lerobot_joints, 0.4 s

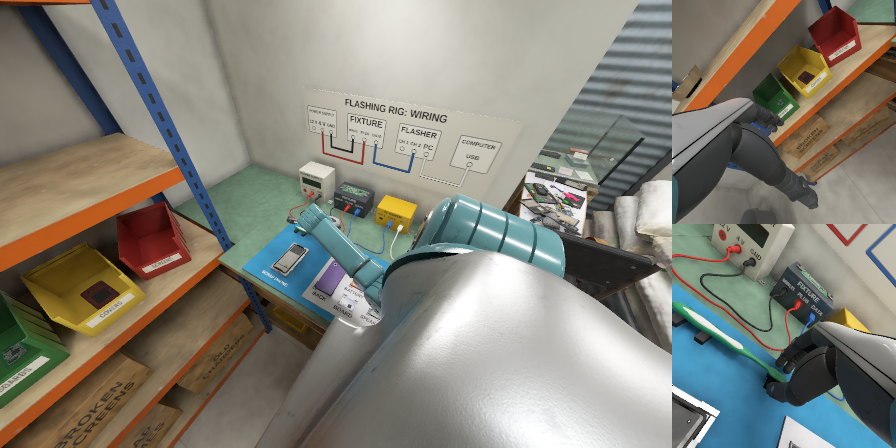R joints 11 17 17 90 -20 -87 73, 397 -532 38, 6 0 -100, -3 -100 0, 25, tips 15 27 124, 21 67 125, 4 67 125. L joints 61 40 -60 126 37 -98 67, 455 150 250, 0 0 -100, -100 0 0, 96, tips 15 12 123, 21 -106 124, 4 -106 125. Torso joints 382. Base. Head -59 43. Camera 87 -71 644, 37 -62 -69, -86 -52 0
{"right_j1.pos": 11.3, "right_j2.pos": 17.3, "right_j3.pos": 17.5, "right_j4.pos": 89.8, "right_j5.pos": -20.1, "right_j6.pos": -87.5, "right_j7.pos": 72.8, "right_grip.pos": 26, "right_thumb_x.pos": 14.7, "right_thumb_y.pos": 26.9, "right_thumb_z.pos": 124.1, "right_index_x.pos": 20.9, "right_index_y.pos": 67.0, "right_index_z.pos": 125.2, "right_middle_x.pos": 4.3, "right_middle_y.pos": 66.5, "right_middle_z.pos": 124.7, "left_j1.pos": 61.1, "left_j2.pos": 40.1, "left_j3.pos": -60.1, "left_j4.pos": 126.0, "left_j5.pos": 37.1, "left_j6.pos": -97.8, "left_j7.pos": 67.5, "left_grip.pos": 100, "left_thumb_x.pos": 15.2, "left_thumb_y.pos": 12.0, "left_thumb_z.pos": 123.1, "left_index_x.pos": 21.2, "left_index_y.pos": -105.7, "left_index_z.pos": 124.2, "left_middle_x.pos": 4.1, "left_middle_y.pos": -106.2, "left_middle_z.pos": 125.3, "t1.pos": 382.5, "forward.pos": 0.0, "left.pos": 0.0, "turn_left.pos": 0.0, "pan.pos": -58.9, "tilt.pos": 43.5}

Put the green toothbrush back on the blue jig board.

{"right_j1.pos": 11.7, "right_j2.pos": 17.7, "right_j3.pos": 18.0, "right_j4.pos": 93.0, "right_j5.pos": -19.8, "right_j6.pos": -90.8, "right_j7.pos": 71.0, "right_grip.pos": 27, "right_thumb_x.pos": 14.8, "right_thumb_y.pos": 26.7, "right_thumb_z.pos": 124.1, "right_index_x.pos": 21.4, "right_index_y.pos": 67.3, "right_index_z.pos": 125.2, "right_middle_x.pos": 4.3, "right_middle_y.pos": 67.5, "right_middle_z.pos": 124.7, "left_j1.pos": 61.1, "left_j2.pos": 40.1, "left_j3.pos": -60.1, "left_j4.pos": 126.0, "left_j5.pos": 37.1, "left_j6.pos": -97.8, "left_j7.pos": 67.5, "left_grip.pos": 100, "left_thumb_x.pos": 15.2, "left_thumb_y.pos": 12.0, "left_thumb_z.pos": 123.1, "left_index_x.pos": 21.2, "left_index_y.pos": -105.7, "left_index_z.pos": 124.2, "left_middle_x.pos": 4.1, "left_middle_y.pos": -106.2, "left_middle_z.pos": 125.3, "t1.pos": 382.5, "forward.pos": 0.0, "left.pos": 0.0, "turn_left.pos": 0.0, "pan.pos": -58.9, "tilt.pos": 43.5}
